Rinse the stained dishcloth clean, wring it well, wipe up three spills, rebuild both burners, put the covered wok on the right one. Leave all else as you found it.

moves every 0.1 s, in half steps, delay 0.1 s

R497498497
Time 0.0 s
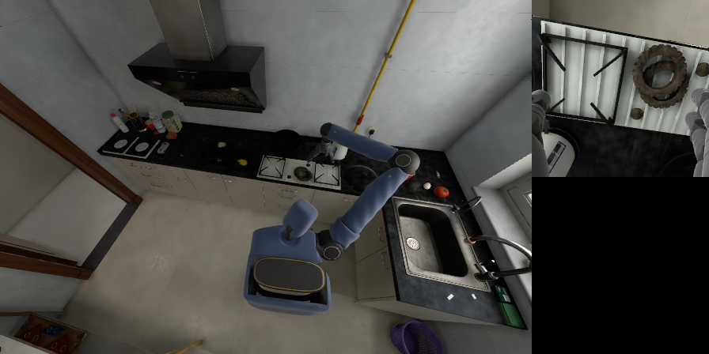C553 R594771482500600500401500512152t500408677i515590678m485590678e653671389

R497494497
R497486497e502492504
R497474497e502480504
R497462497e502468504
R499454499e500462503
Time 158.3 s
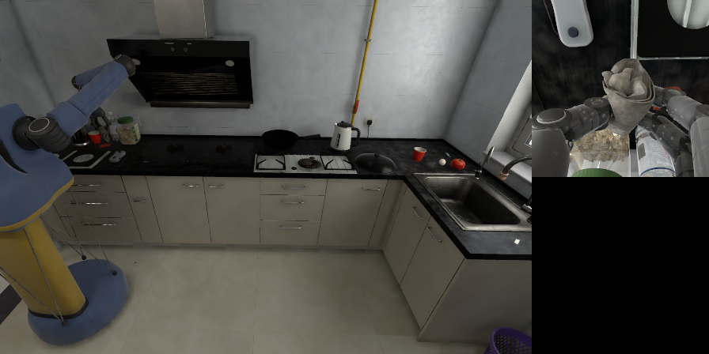C532 R199683711502598520400500509016t500490676i515531677m485525678e295563654

B500549497
B500544497
B500540498
B500534498
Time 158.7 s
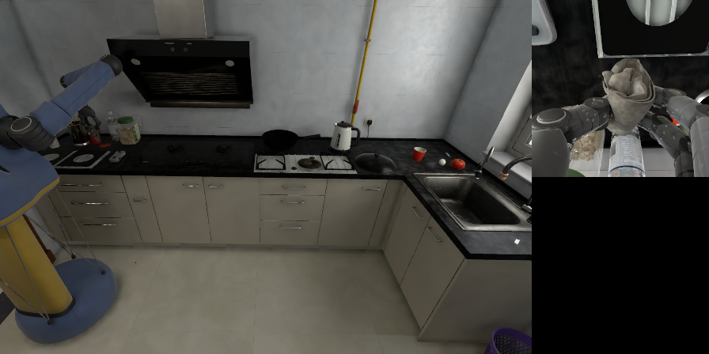C532 R181683713502598520401500510016t500490676i515531677m485525678e276563655

B500529498
B501524498
B501519499
B500513499
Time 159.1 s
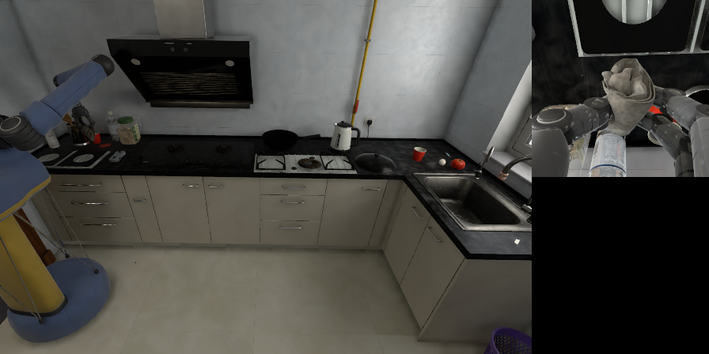C532 R170683714502598520401500511016t500490676i515531677m485525678e264563656

B499508499
hold
hold
hold
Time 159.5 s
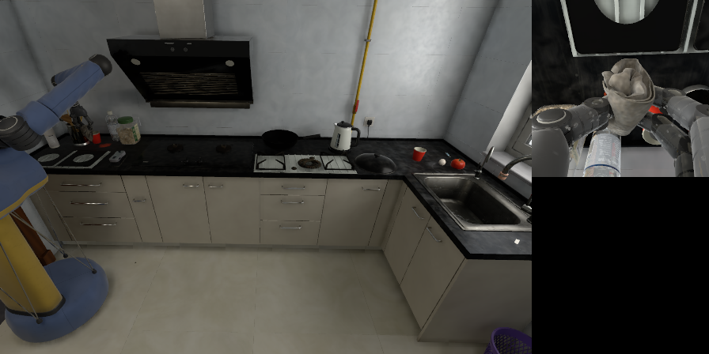C532 R168683714502598520401500511016t500490676i515531677m485525678e260563656

hold
hold
hold
hold
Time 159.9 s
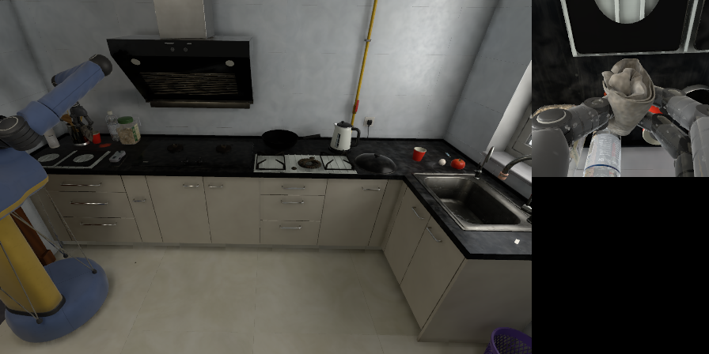C532 R168683714502598520401500511016t500490676i515531677m485525678e260563656

hold
hold
hold
R509506511
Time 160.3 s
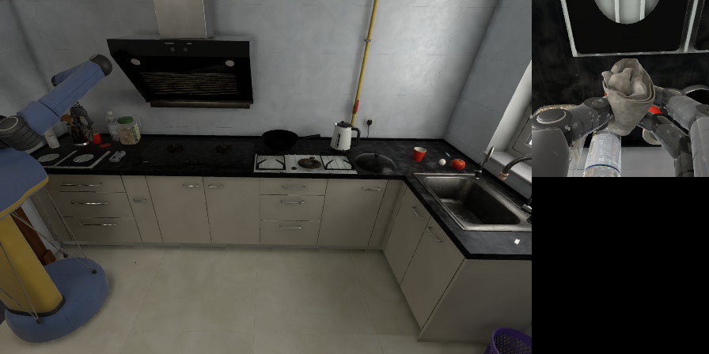C532 R168683714502598520401500511016t500490676i515531677m485525678e260563656

R525516527
R541528543
R549534552
R551538555e521532506
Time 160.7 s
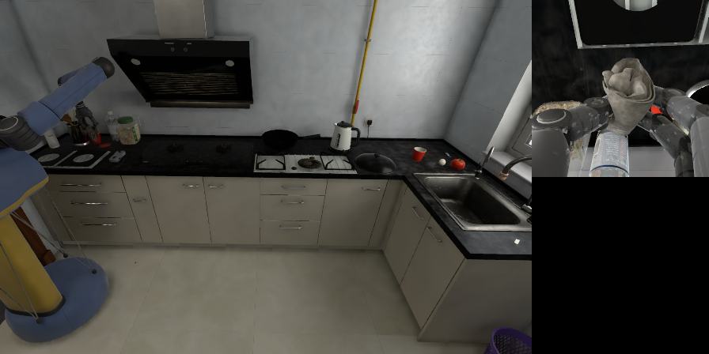C532 R174688721502598519401500511016t500490676i515531677m485525678e262566657

R547534553e515528504
R537526540
R526518528
R514506514
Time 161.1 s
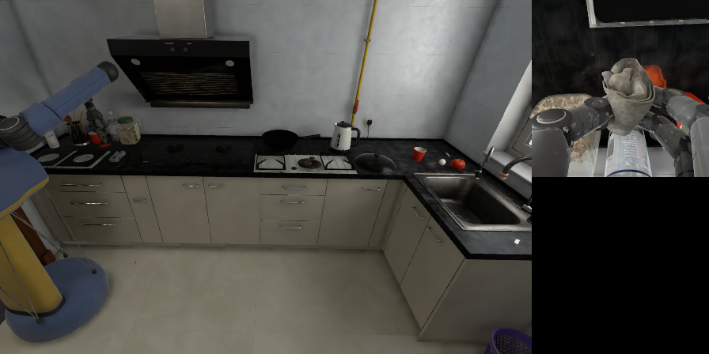C532 R184695732502598519401500511016t500490676i515531677m485525678e266572657

hold
hold
hold
hold
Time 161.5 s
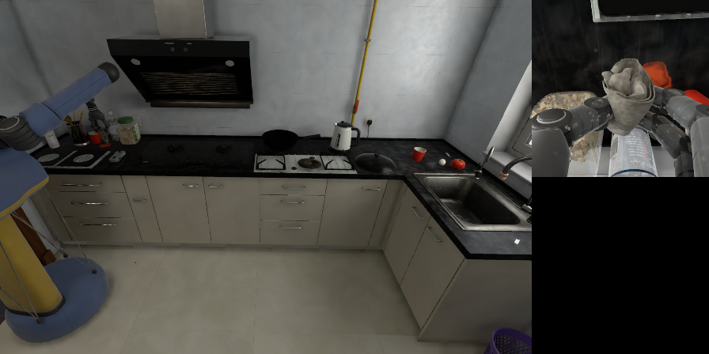C532 R185696733502598520401500511016t500490676i515531677m485525678e267573657

hold
hold
hold
hold
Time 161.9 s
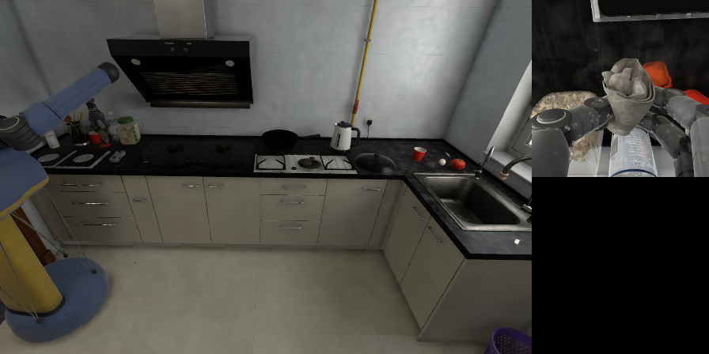C532 R185696733502598520401500511016t500490676i515531677m485525678e267573657

hold
hold
hold
hold
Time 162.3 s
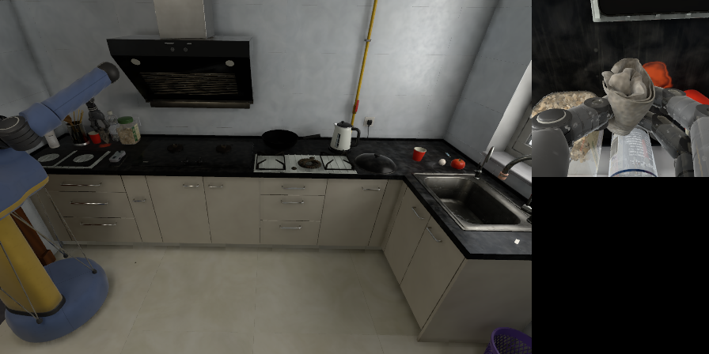C532 R185696733502598520401500511016t500490676i515531677m485525678e267573657

hold
R499524506
R498554511497500499500
R498582518e482552527
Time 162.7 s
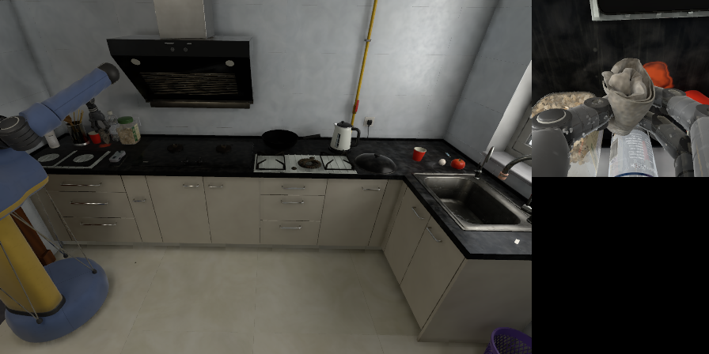C532 R185699734502598519401500511016t500490676i515531677m485525678e267574658

R497588521497500499500
R497584517
R498572511498500501500
R494556509500496500500
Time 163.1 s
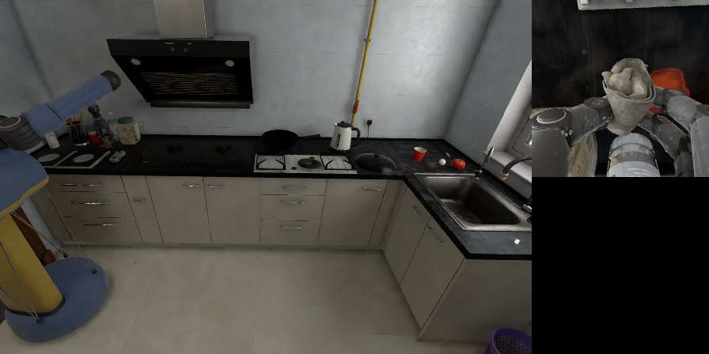C532 R185718738502599517401500511016t500489676i515531677m485525678e263585663

R487542506502490499500e484528513
R477522501503482501500e482512509
R468508500500474500500
R464506497500470500500
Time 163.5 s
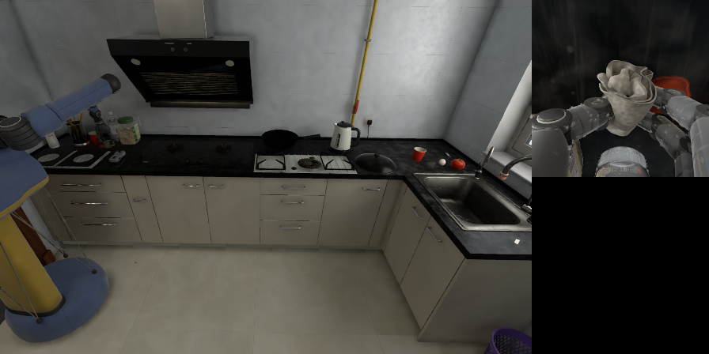C532 R183725739500598517400500501016t500490676i515531677m485525678e260591666

R463504498500468500500
R464504497500470500500
R463502498500468500500
R460502498500468500500
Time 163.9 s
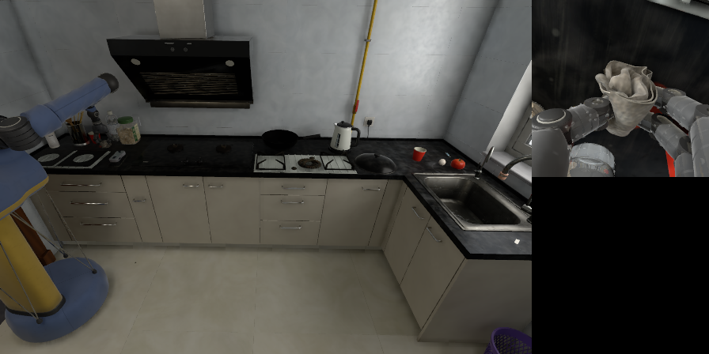C532 R176725739497599517402501480016t500490676i515531677m485525678e257590667

R460504498498468501500
R462504497498468501500e477502508
R462502497500468500500e474498508
R459502496500468500500e474498508
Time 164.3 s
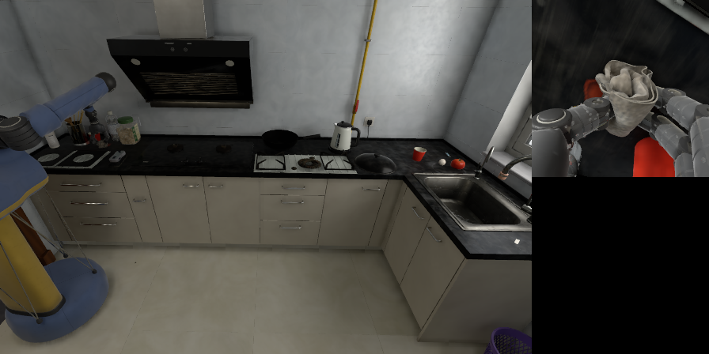C532 R169725740493599515409500458015t500490676i515531677m485525678e253589668

R461504500500468500500
R472502509500470500500
R485502520500474500500
R503502527500492500500
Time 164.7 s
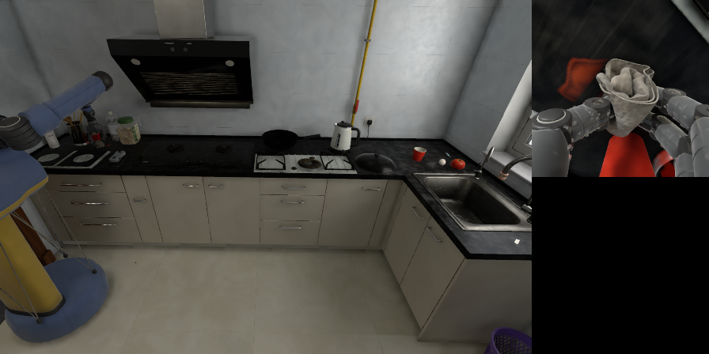C532 R163725741490599514420501440015t500490676i515531677m485525678e247588669

R522502526500512500500
R531502518501524502500
R531502510501528502500
R528502505500530500500e507510500
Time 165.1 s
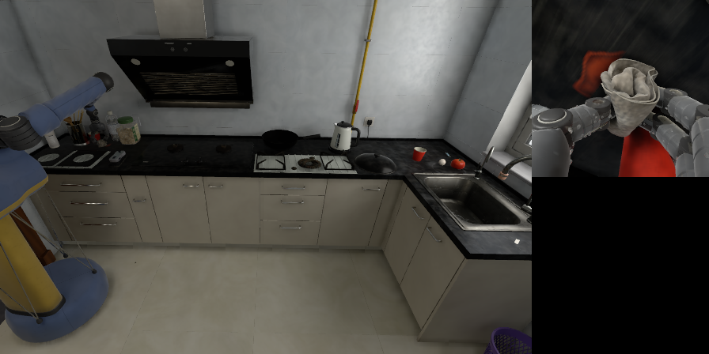C532 R167725746490598514415499447016t500491676i515533677m485526678e248589669

R527502504501532497500e503508501
R526502502501532497500
R526502502501532497500
R529502500501532497500m500491498
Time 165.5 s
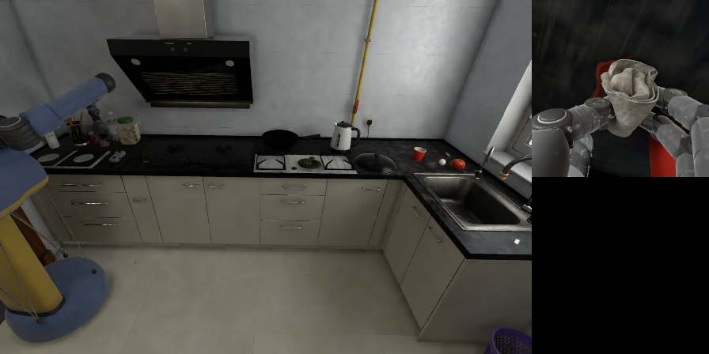C532 R172725747494599516406499467016t500491676i515533677m485526678e251590669

R528502498502530499500
R525502498500532500500
R524502496499532498500
R527502497499532498500
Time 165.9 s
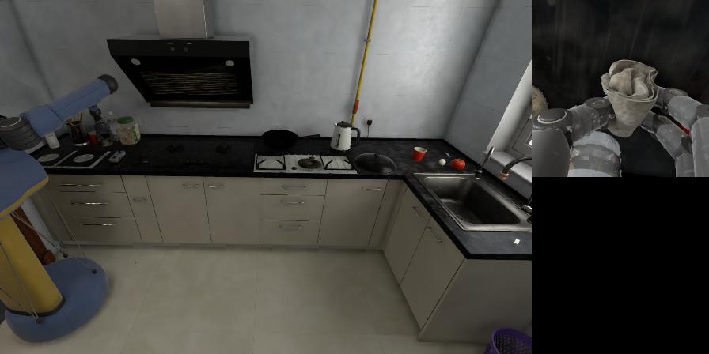C532 R177725747497599517401499489016t500491676i515533677m485526678e255592668

R527502497501532497500e503508501
R522502497501528497500
R518502498499522498500
R512502497499514498500
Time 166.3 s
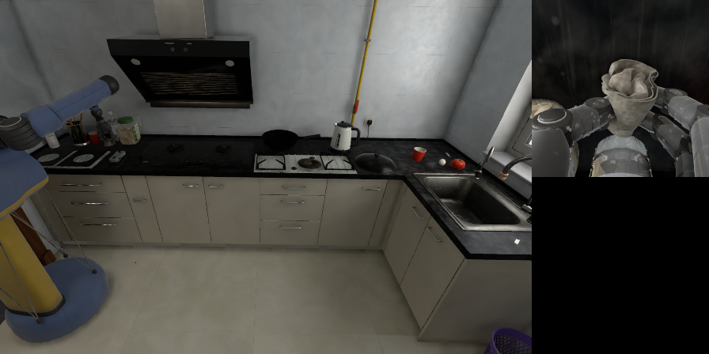C532 R182725747501598517400499509016t500491676i515533677m485526678e256593668

hold
R501502497
hold
hold
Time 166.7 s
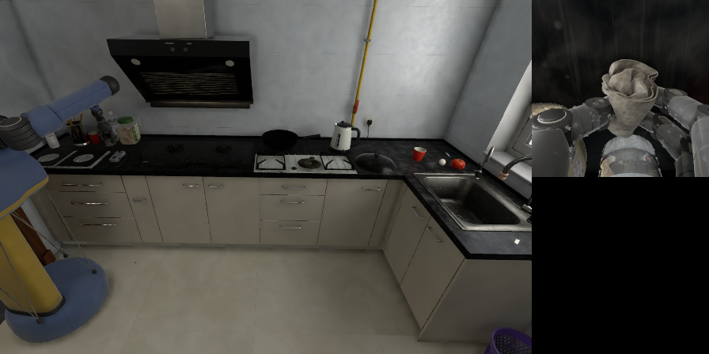C532 R183725747502599517401499513016t500491676i515533677m485526678e257594668

R500480486499498498500
R503456472499494498500
R509436460502492499500e532458479
R522428454502490499500e543452471
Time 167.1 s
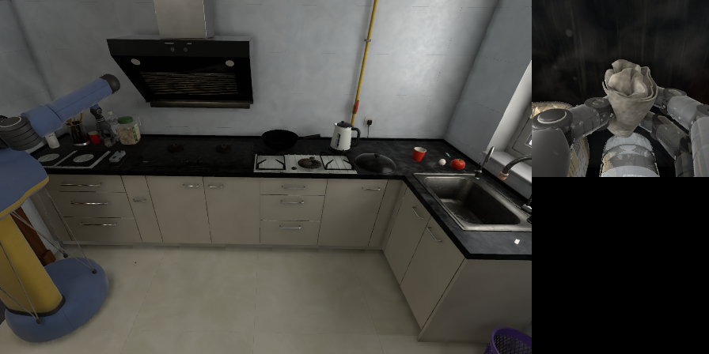C532 R184720743501599517400500510016t500491676i515532677m485526679e259591666

R547432452499490498500e559456463
R571448452497492499500e574466455
R588464463497494499500e579476452
R598478473497496499500e579490452
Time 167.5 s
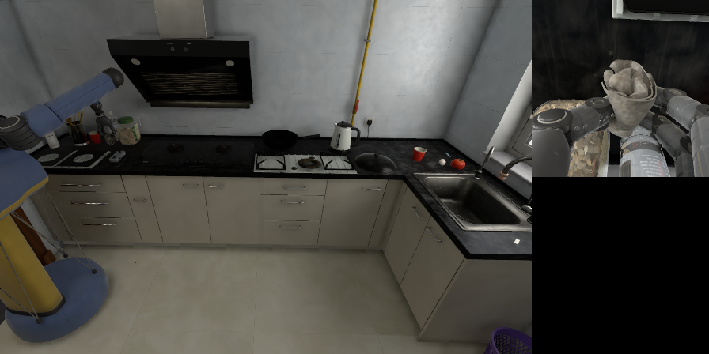C532 R196707734501598518400500503016t500491676i515532677m485526679e272581658

R599494487496498501500e570500458
R597508498
R574528506497500499500
R548546507
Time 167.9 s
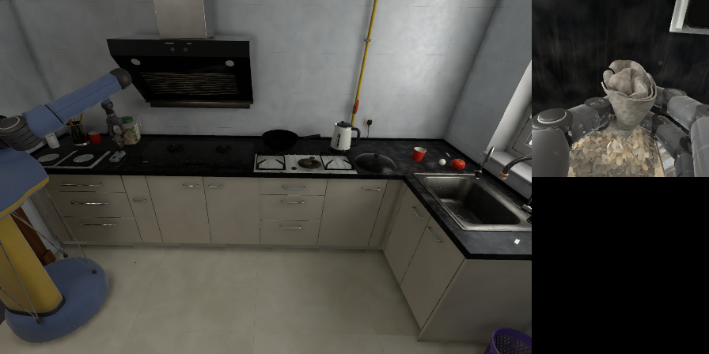C532 R217708732500599516400500501016t500491676i515532677m485526679e287579649

R522554507
R506556506
R498550504e491532516
R498544501
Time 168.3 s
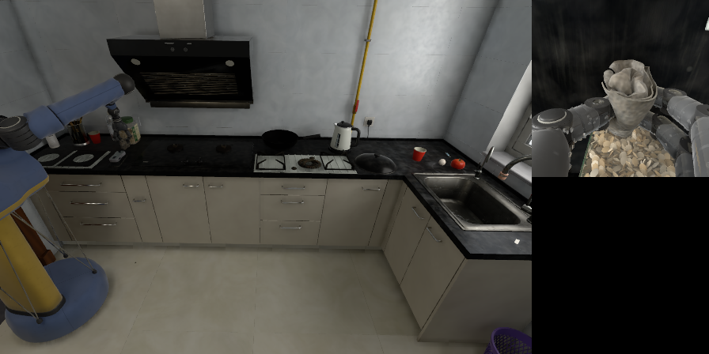C532 R221720734500599515400500501016t500491676i515532677m485526679e290587649

R498524501
R497506499
hold
hold
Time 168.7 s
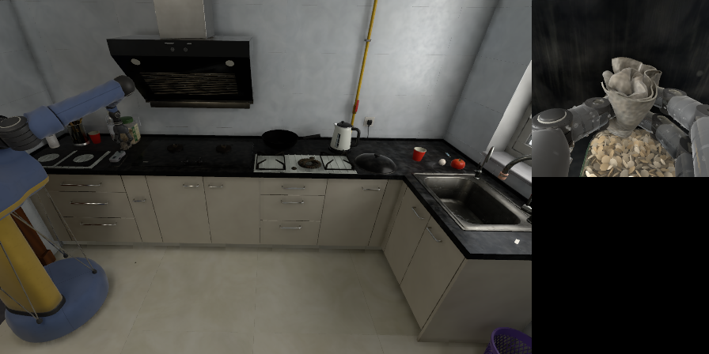C532 R221724734500599515400500501015t500491676i515532677m485525678e289590650

Rm500492498
Rt500494500i500502500m500500499
Rt500473502i500511501m500514500
Rt500466502i500518501m500524500
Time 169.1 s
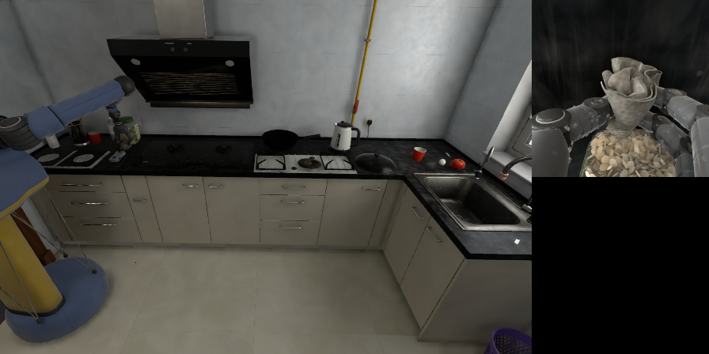C532 R221724734500599515400500501020t500487676i515533677m485526678e289590651

Rt500463500i500518501m500524500
Rt500478499i500514500
Rt500490499i500510500m500506500
Ri500503500m500501500
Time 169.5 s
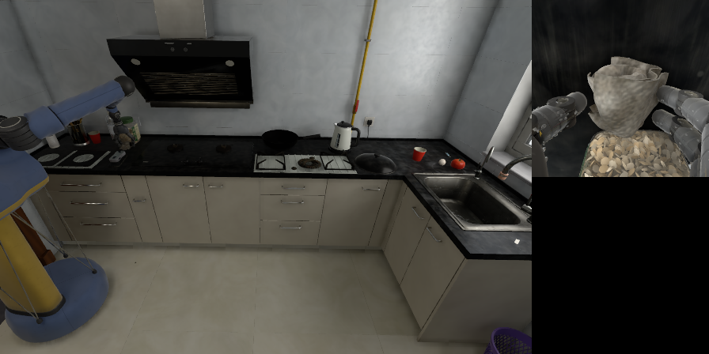C532 R221725734500599515400500501080t500448677i515552678m485550678e289590651

Ri500498500
hold
Ri500497500
hold
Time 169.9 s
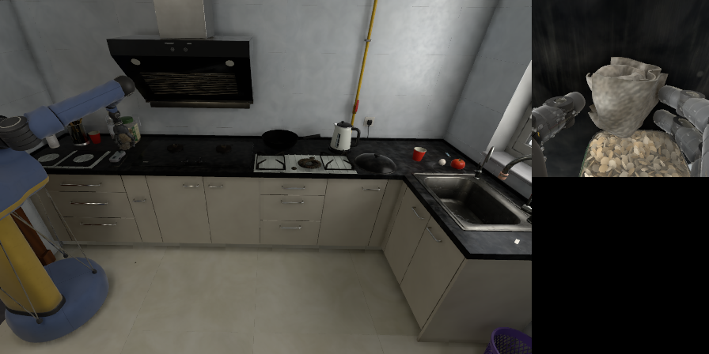C532 R221725734500599515400500501081t500448677i515552678m485551678e289590651

hold
hold
R497470492
R496440486
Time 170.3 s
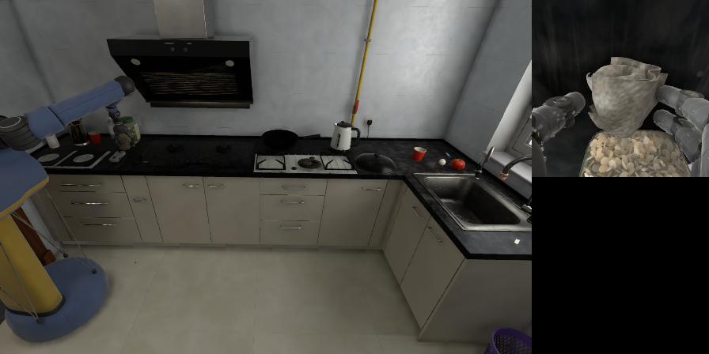C532 R221724734500599515400500501081t500448677i515551678m485551678e289590651

R484414484e502452484
R468408485502500499500
R443408490
R426416494502500499500
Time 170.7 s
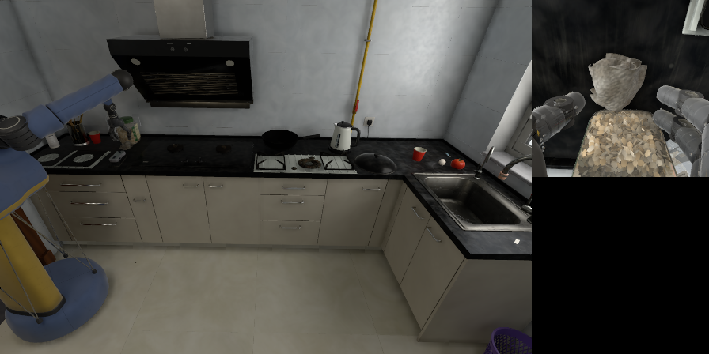C532 R217707731500599517400500501081t500448677i515551678m485551678e289581647

R417420498504500499500e456458513
R421424497504500499500e456458510
R433434497e463470510
R452452496503500501500e471478507
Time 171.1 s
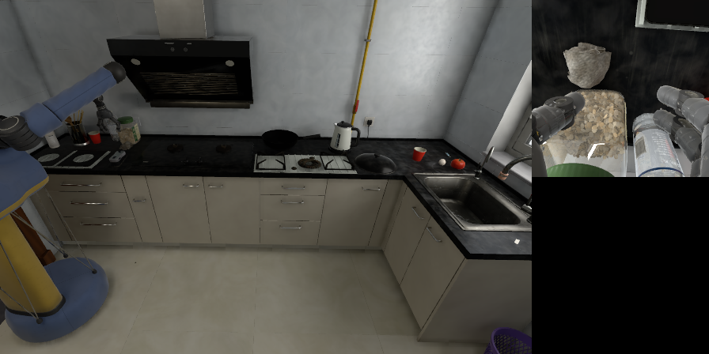C532 R200691731500598519400500501081t500448677i515551678m485551678e281571649

R473474499e486490504
R491490497
hold
R499498498
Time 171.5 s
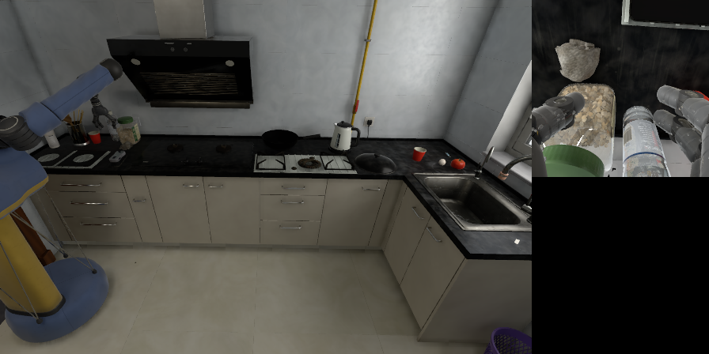C532 R196686730500598520400500501081t500448677i515551678m485551678e277567650

R497494502t500504500i500496500m500496500
R490482514t500505500i500495500m500495500
R485468532t500505500i500495500m500495500
R478452551502500499500t500505500i500495500m500495500
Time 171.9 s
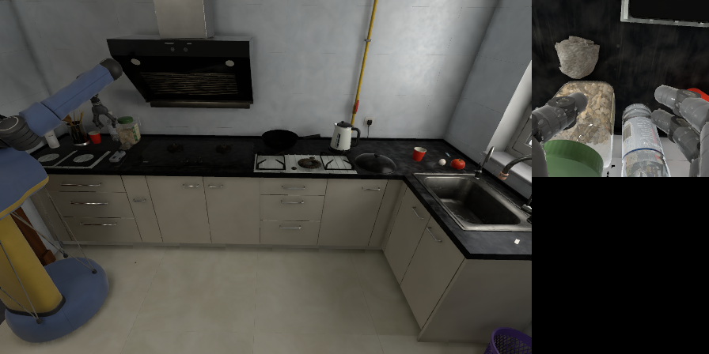C532 R195684733500598520400500501073t500451677i515547678m485547678e276567650

R475446563i500498500m500498500
R471452575504500499500t500511498i500492499m500492499e443490523
R468464582t500503500i500498500m500497500e435498529
R465468584504500499500t500499500m500499500e429502531
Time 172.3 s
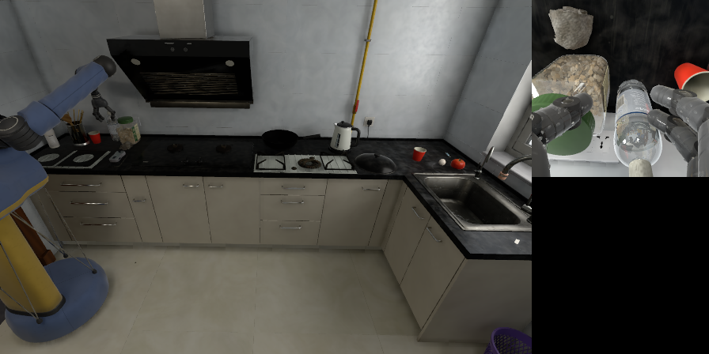C532 R190675747500598521400500501060t500459676i515542678m485542678e267564654

R466466583504500499500e430504528
R471452575e432498524
R476442564504500499500e437492518
R480446549
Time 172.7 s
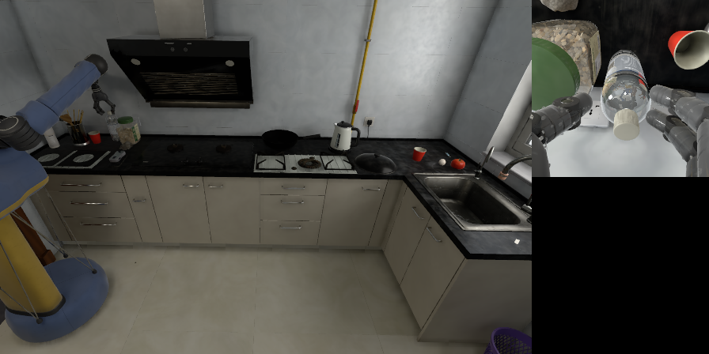C532 R184667765500597523400500501063t500456676i515542678m485542678e251563659

R485460534504500499500
R489480517
R496492505
hold
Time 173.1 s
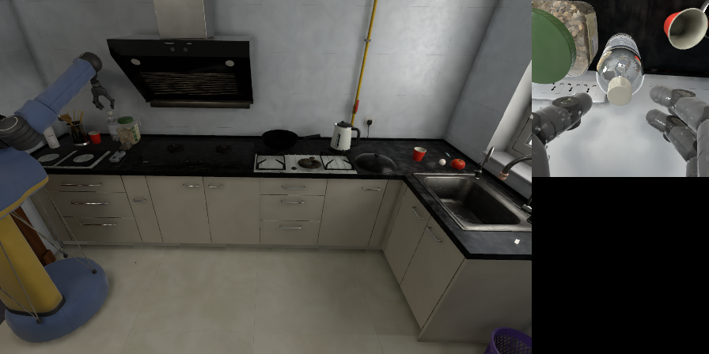C532 R181660771500597524400500501063t500456676i515542678m485542678e243561661

hold
hold
hold
hold
